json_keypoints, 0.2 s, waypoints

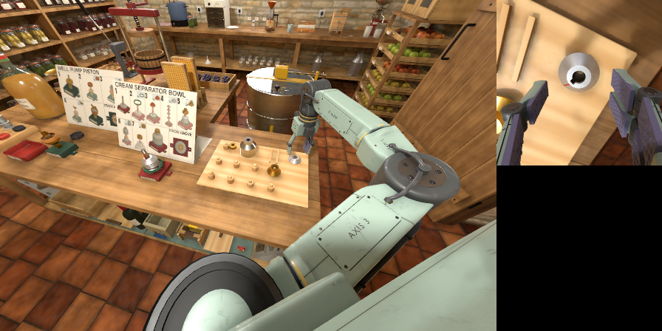R 634 -426 77, 0 0 -100, -20 -98 0, 66. Base. Head -22 48. Camera 229 -30 557, 62 -25 -74, -38 -93 0
{"arm": {"points": [633.7, -425.6, 196.9, 642.9, -383.4, 76.9, 625.2, -468.0, 76.9]}, "base": [0.0, 0.0, 0.000], "head": [-0.389, 0.838]}

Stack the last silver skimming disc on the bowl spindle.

{"arm": {"points": [633.9, -425.2, 182.2, 643.0, -383.3, 62.1, 625.4, -468.0, 62.4]}, "base": [0.3, 0.4, 0.000], "head": [-0.387, 0.838]}
